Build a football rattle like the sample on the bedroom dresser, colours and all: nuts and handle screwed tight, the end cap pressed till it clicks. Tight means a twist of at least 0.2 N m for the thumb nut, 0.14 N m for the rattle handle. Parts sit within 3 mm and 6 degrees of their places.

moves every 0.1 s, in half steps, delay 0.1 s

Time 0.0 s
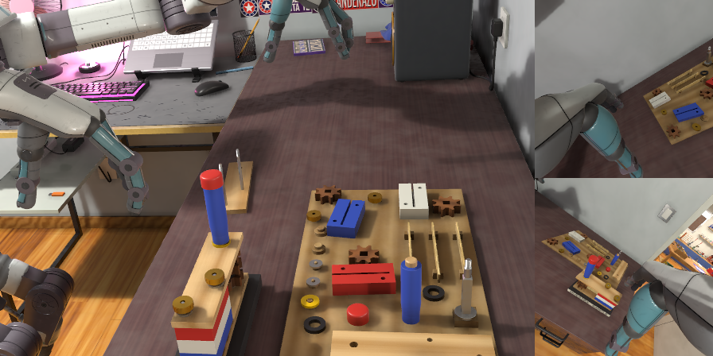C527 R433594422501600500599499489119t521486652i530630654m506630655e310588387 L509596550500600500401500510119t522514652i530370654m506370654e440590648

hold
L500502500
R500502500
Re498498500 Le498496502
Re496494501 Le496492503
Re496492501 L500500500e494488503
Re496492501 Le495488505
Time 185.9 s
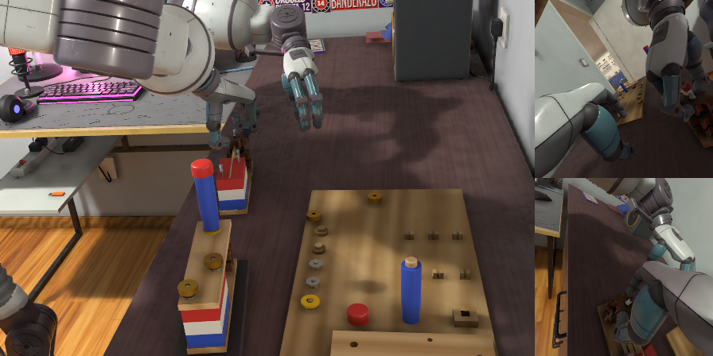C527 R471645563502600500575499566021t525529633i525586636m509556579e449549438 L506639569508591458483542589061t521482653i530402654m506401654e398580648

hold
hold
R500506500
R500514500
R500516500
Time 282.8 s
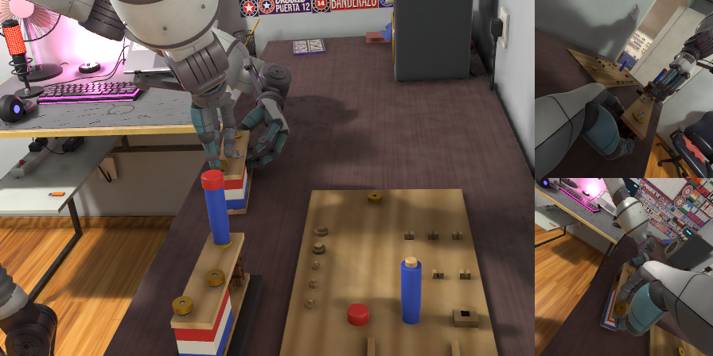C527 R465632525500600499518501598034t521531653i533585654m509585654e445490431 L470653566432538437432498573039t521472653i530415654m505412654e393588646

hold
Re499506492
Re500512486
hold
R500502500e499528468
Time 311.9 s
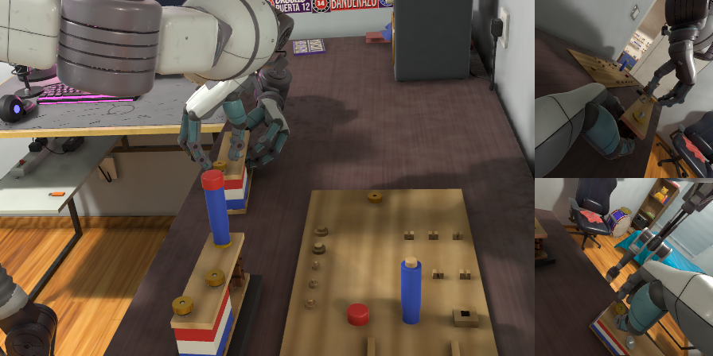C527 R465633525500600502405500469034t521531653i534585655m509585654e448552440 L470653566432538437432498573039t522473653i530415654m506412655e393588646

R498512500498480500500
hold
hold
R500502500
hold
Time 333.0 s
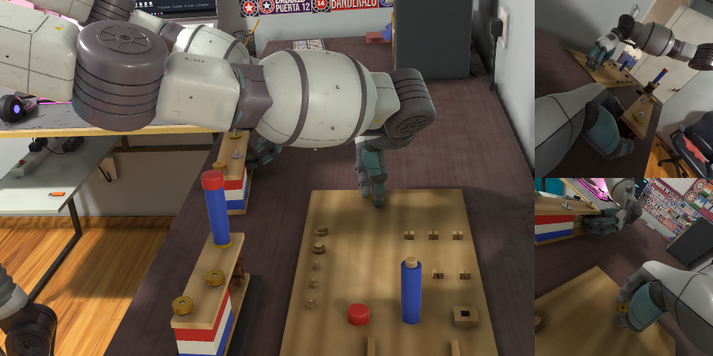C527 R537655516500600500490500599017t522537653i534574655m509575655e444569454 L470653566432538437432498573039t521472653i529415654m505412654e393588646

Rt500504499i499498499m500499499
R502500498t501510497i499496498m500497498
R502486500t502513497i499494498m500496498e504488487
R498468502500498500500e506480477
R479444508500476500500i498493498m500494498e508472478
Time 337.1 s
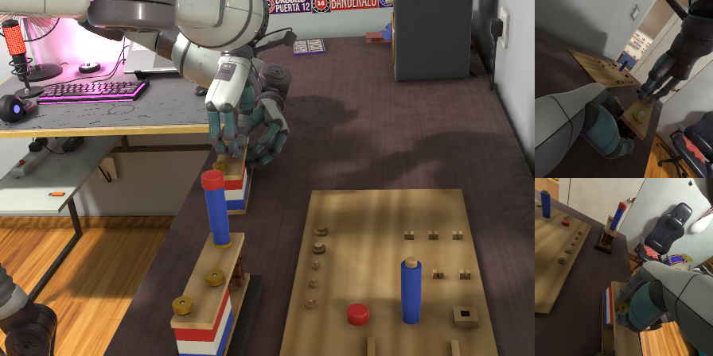C527 R472635539501600500450500413015t521538653i534574655m509574654e451543467 L470653566432538437432498573039t521472653i529415654m505412654e393588646

R500502500500568500500e497524482
R502504500500586500500
R500502502500586500500
R500502502500588502500t503511498e496528452
R500502502502588502500
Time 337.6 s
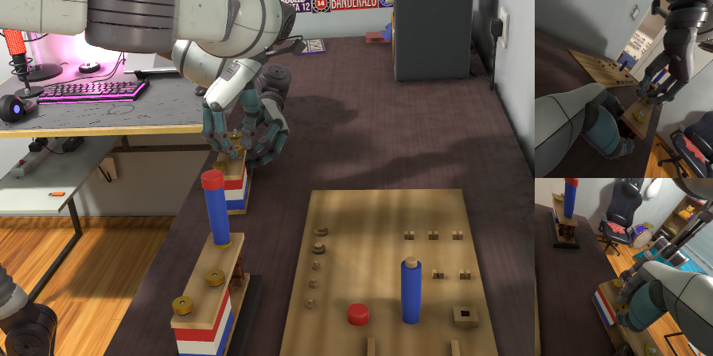C527 R472635539501600499411500455015t521538653i534574655m509574654e451548462 L470653566432538437432498573039t522472653i529415654m505412654e393588646

R502502502502588502500e493520432
R502502500502586500500
R500502500500586500500
R500504500502588502500e483516412
R500502500502588502500
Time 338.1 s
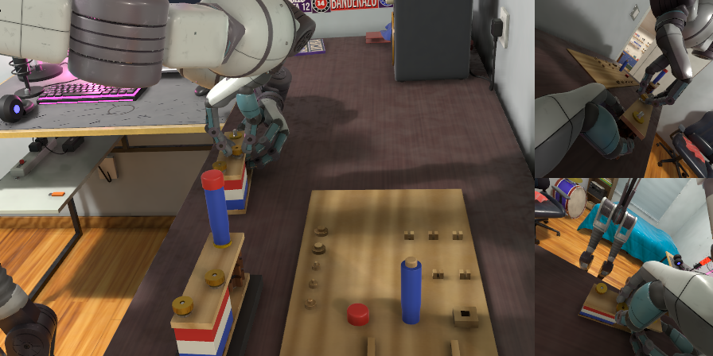C527 R472635539500600498404501527015t522538654i534574655m509574654e449553446 L470653566432538437432498573039t521472653i529415654m505412654e393588646

R500502500502588502500
R500504500502588500500e474506407
R500502500502588500500
R500502500504586499500t501512497i499493498m499496499e476484417
R500502500504586499500
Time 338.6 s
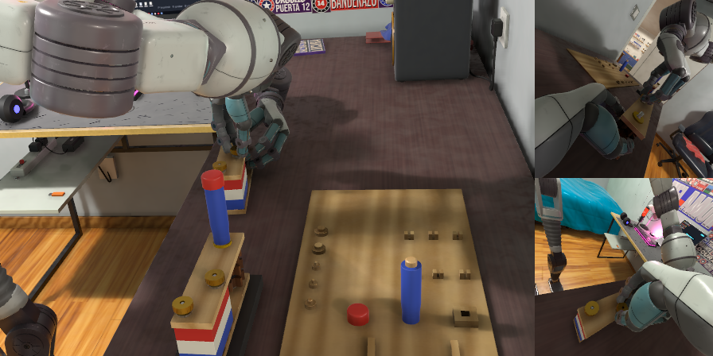C527 R472635539499600498449502586015t522538654i534573655m509573654e444554425 L470653566432538437432498573039t521472653i529415654m505412654e393588646

R500502500504576499500e488456443
R500502500502568500500
R500502500502560500500e505432481
R500504500502556500500
R500502500502552500500
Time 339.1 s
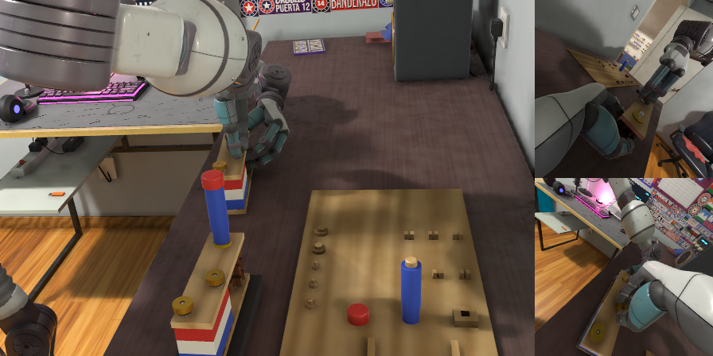C527 R473635539499600499507501600015t522538654i534573655m508573655e442542413 L470653566432538437432498573039t521472653i529415654m505412654e393588646

R500504500500550500500
R500504500500554500500
R500504500500560500500
R498502500500564498500
R500502500500572498500e484574499
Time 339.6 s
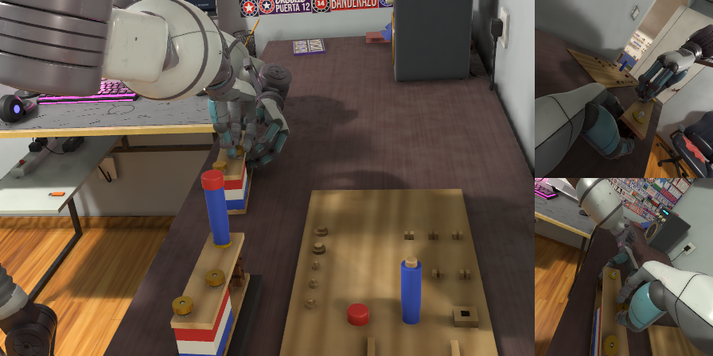C527 R473635539498600501552501585015t521538653i534573655m508573655e441542410 L470653566432538437432498573039t521472653i529415654m505412654e393588646

R500502502498582498500
R500502502498586498500e496568535
R500502502498586498500
R500502502498586498500e506554562
R500502500496588499500
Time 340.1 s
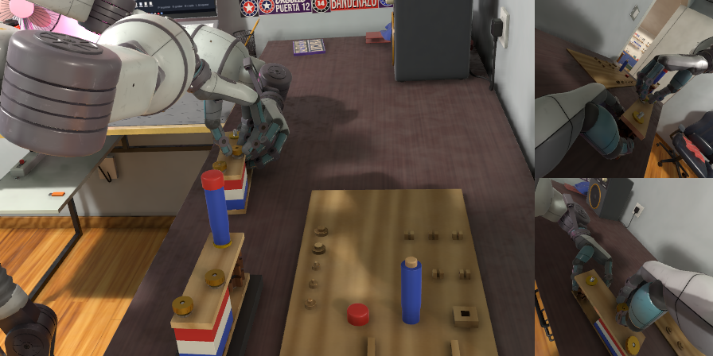C527 R473635539498600502592501539015t521538654i534573655m508573655e438559414 L470653566432538437432498573039t521472653i529415654m505412654e393588646

R500502502496588499500e512550585
R500502502496588499500
R500502502496586499500e505550590
R500502500494580501500
R500502502494554501500
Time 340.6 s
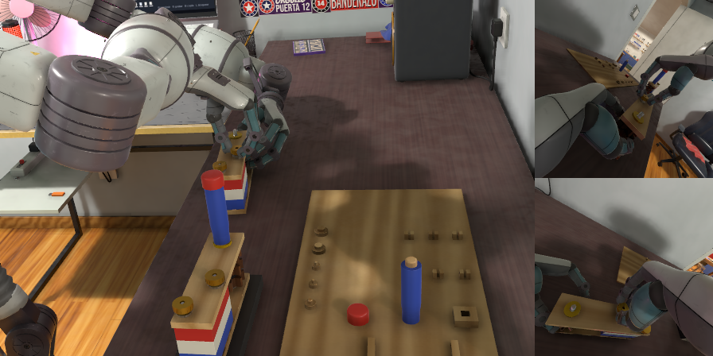C527 R473635539500600503591501459015t521538653i534573655m508573655e439573432 L470653566432538437432498573039t521472653i529415654m505412654e393588646

hold
R500500500
R500502498498500500500
R500502500
Rt502506499i499497499m500498499
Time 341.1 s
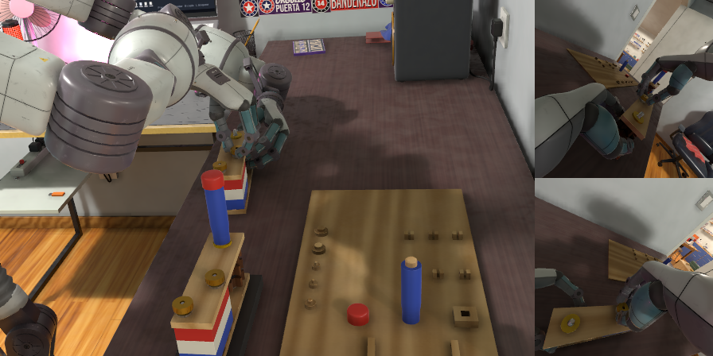C527 R473635539500600501583501444015t521538653i534573655m508574655e439577440 L470653566432538437432498573039t521472653i529415654m505412654e393588646

Rt499500500i500499500m500500501
R500502500500498500500t500499500i500501500m500501500
hold
R500502500500494500500t500499500i500501500m500501500
R500502500500488500500t500499500i500501500m500502500
R500494500500478500500t500495500i500506500m500506500
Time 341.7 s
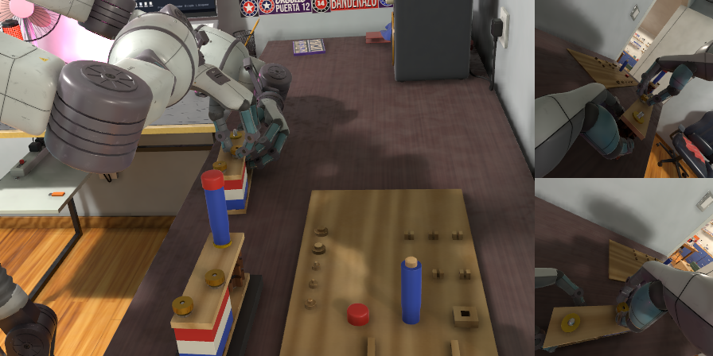C527 R473635539500600501584501445018t520536654i534574655m508575655e439577440 L470653566432538437432498573039t521472653i529415654m505412654e393588646

R500484498500468500500t501493499i500512499m500511499e509468468
R502480498500454500500i499511499m501511499e508456452
R502490498502436502500t501498500i499506500m501505500e503452435
R500498498502422502500i500501500e497454421
R500500498502418502500m500498500
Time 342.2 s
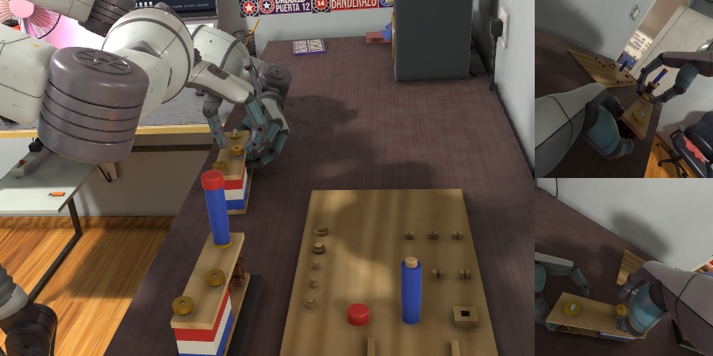C527 R473632539500600500597500476036t521530653i533586654m509587654e440569431 L470653566432538437432498573039t521472653i529415654m505412654e393588646

R500500498502418500500e489454421
R502498498504418501500 Lt499490498m501505498
R500500498504416501500e487448433
R500500498504416501500
R502500498504418501500e500438462
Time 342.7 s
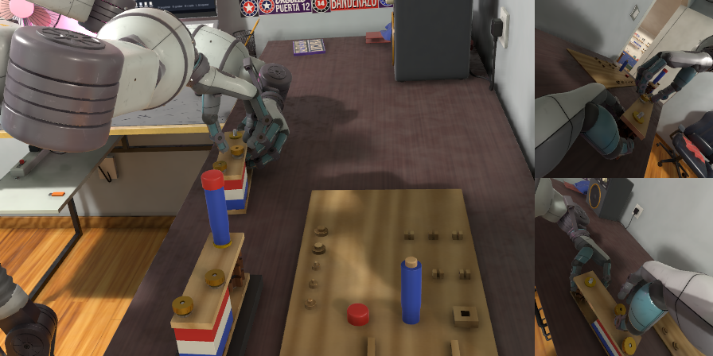C527 R473633539499600499589501545034t521531654i534585654m509585654e439557413 L470653566432538437432498573039t521472653i529415654m506412654e393588646

R502500498502420502500
R502500500502426502500
R502498502503436504500
R502500500503444504500e522422523
R504498499502448502500
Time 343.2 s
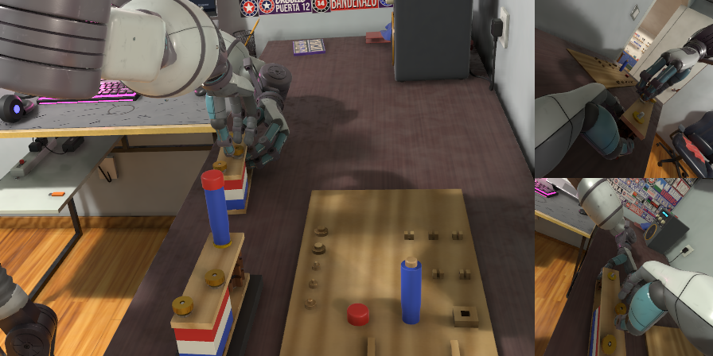C527 R473633539500600499543501590034t521531654i534585654m509585654e441541409 L470653566432538437432498573039t521472653i530415654m506412654e393588646

R506498499502450502500
R502500502502450502500
R500500502502448502500e492568503
R500500502500438502500e483614507
R500502500500428502500e490610524 Lt501489498
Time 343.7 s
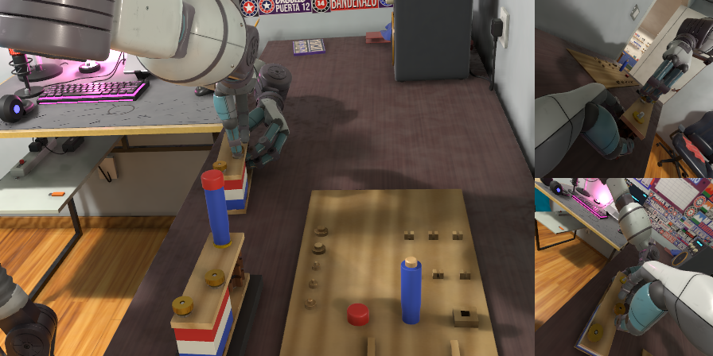C527 R473632539500600500504500600034t521531654i534585654m509585654e443538413 L470653566432538437432498573039t521472653i530415654m506412654e393588646

R502500502500422502500
R503500504500420500500
R501500504498418500500e524514579
R498502502498418500500
R500500502498418500500e526496591
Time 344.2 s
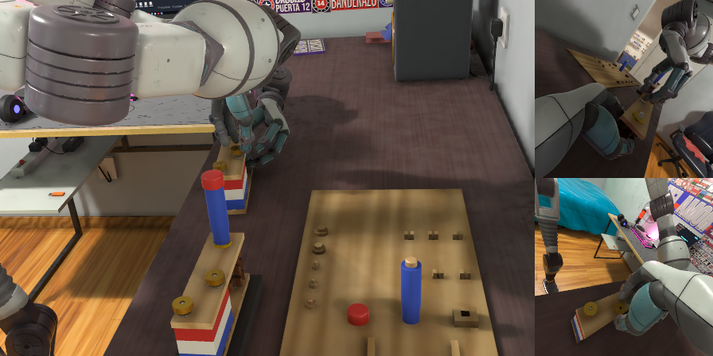C527 R473632539500600501438499578034t521531654i534585654m509585654e444555424 L470653566432538437432498573039t521472653i530415654m506412654e393588646

R500502502498416500500
R500500502498416500500e522486594
R500502502496418499500
R500500500496418499500e519472588
R500500500496418499500e518464584
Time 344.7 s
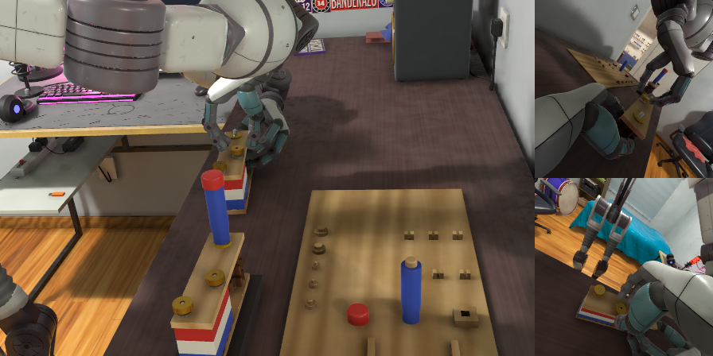C527 R473632539499600502402499518034t521531654i534585654m509585654e449553445 L470653566432538437432498573039t521472653i530415654m506412654e393588646

R500498500498416498500
R500500500498418498500e509474565
R500510500498432498500
R502518500495450497500
R500518500496472499500
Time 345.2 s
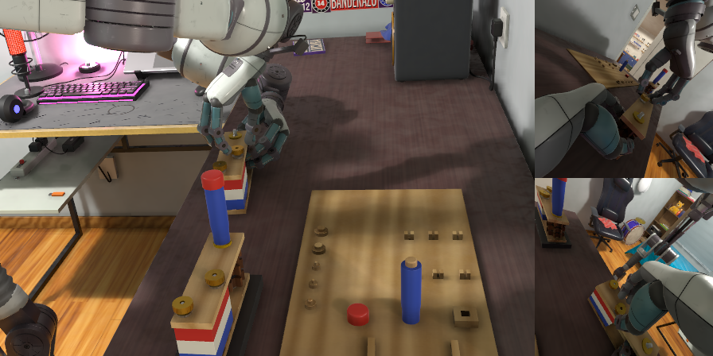C527 R473633539499600502412500452034t521531654i534585654m509585654e451547461 L470653566432538437432498573039t521472653i530415654m506412654e393588646

R502508500498488498500
R502500500
hold
hold
hold
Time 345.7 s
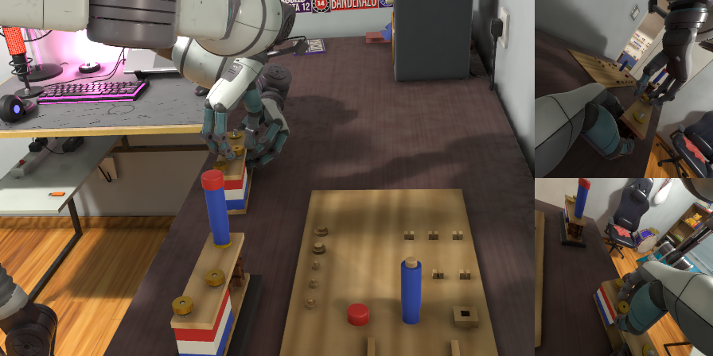C527 R473635539499600501419500441034t521531654i534585654m509585654e451547464 L470653566432538437432498573039t521472653i530415654m506412654e393588646

R498500500t500504500i500497500m500497500
R496498499t500506500i500495500m500495500
R496498499500502500500
Rt500505500i500495500m500495500
R500500500500502500500t500502500i500495500m500495500
Rt500500499i500495500m500495500
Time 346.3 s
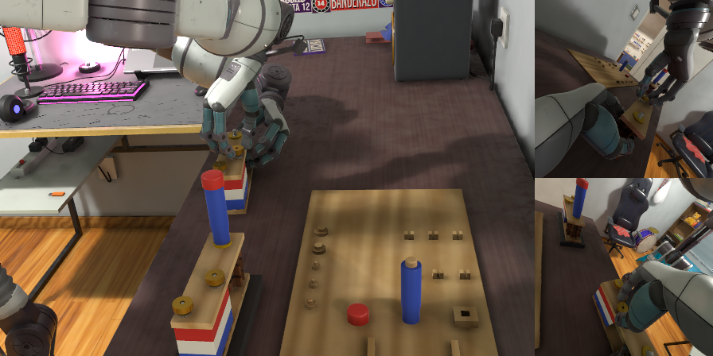C527 R472635539499600501418500442024t521536654i534580654m509580654e451547463 L470653566432538437432498573039t521472653i530415654m506412654e393588646

R500502500500502500500i500495500m500495500
R498502500500504500500i500495500m500495500
R500500500500510500500t501504500i499499500m500500499
R500500500500518500500t501510499i499499499m500499499e499498494
R502500500500542500500t501514497i499497498m500497498
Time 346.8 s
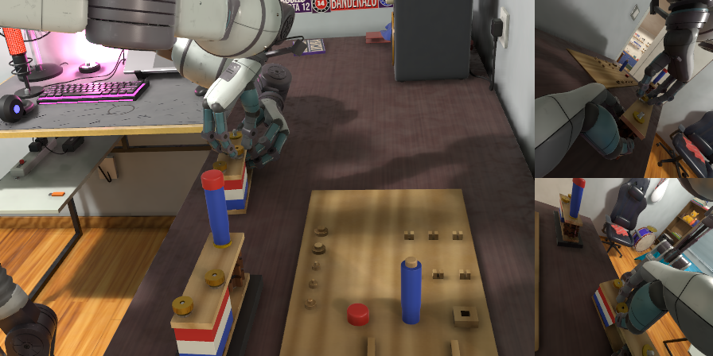C527 R472635539500600500417500445019t521535653i534574655m509574655e451548463 L470653566432538437432498573039t521472653i530415654m506412654e393588646

R502500500500566500500i499496498m500495498
R500502498500580500500t502512497i499493498m500493498e494522440
R500500498500584500500
R500500498502584500500e491514422
R500500498502584502500
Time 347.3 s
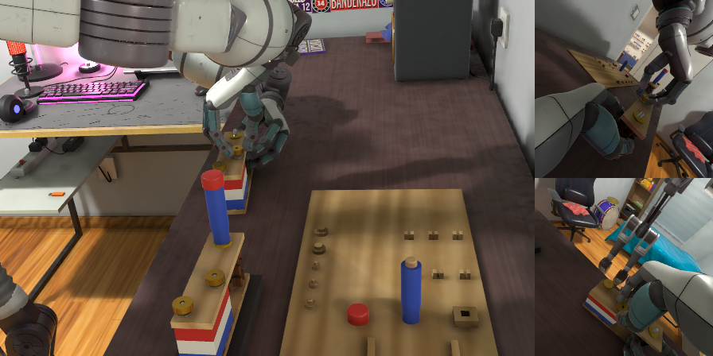C527 R472635539501600499400501495017t521538653i534575654m509575655e450551453 L470653566432538437432498573039t522472653i530415654m506412654e393588646

R500500498502582500500e483512412
R500500498502584500500
R500500498502584500500e478504408
R500500498502584502500
R500500498502582500500e477490415
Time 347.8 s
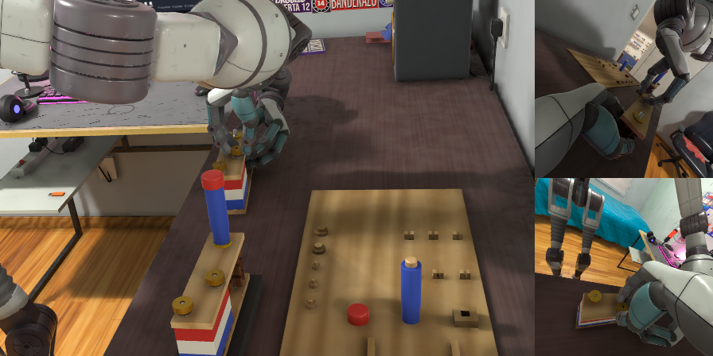C527 R473635539501600499422501562017t521538653i534575654m509574655e446553432 L470653566432538437432498573039t522472653i530415654m506412654e393588646

R498500498504582499500
R498500498504580497500e480472430
R498500498502576500500
R498500498502570500500
R498500500502562500500
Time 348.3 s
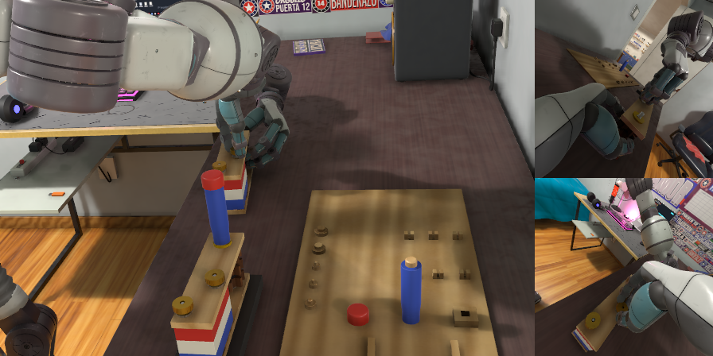C527 R473635539501600499479501598017t520538653i534575654m509574655e442548415 L470653566432538437432498573039t521472653i530415654m506412654e393588646

R498500500502558498500e494480475
R496500501502556498500
R496500501502558500500
R496500501500558500500
R498502500500564498500
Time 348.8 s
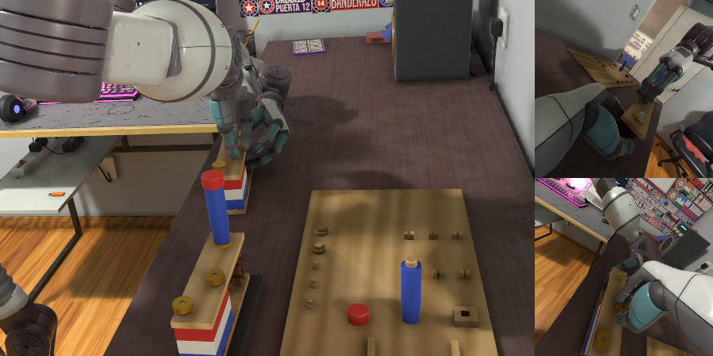C527 R473635539500600500531500595017t520538653i534574654m509574655e440545409 L470653566432538437432498573039t521472653i530415654m506412654e393588646

R498500502500572498500
R498500502500580498500t504513497i499495499m499494497
R498500502498584498500e491568530
R498500502497584496500
R499500504497582496500e506554558
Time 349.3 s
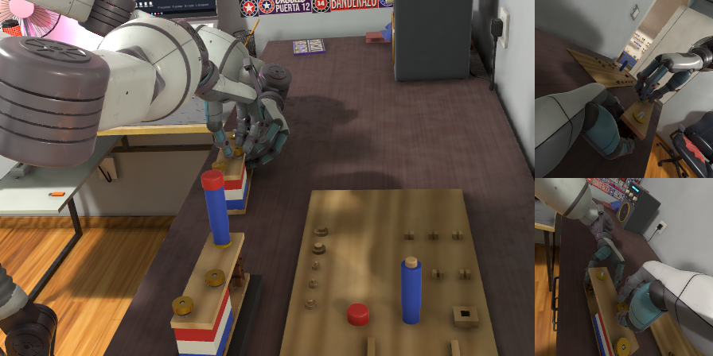C527 R472635539499600500581501559016t521538653i534575655m509574654e436561410 L470653566432538437432498573039t522472653i530415654m506412654e393588646

R499500504497582496500
R499500504498584498500e511548579
R501500504498584498500 Lt502489498m499504499
R501500504496580499500
R499500504496554499500
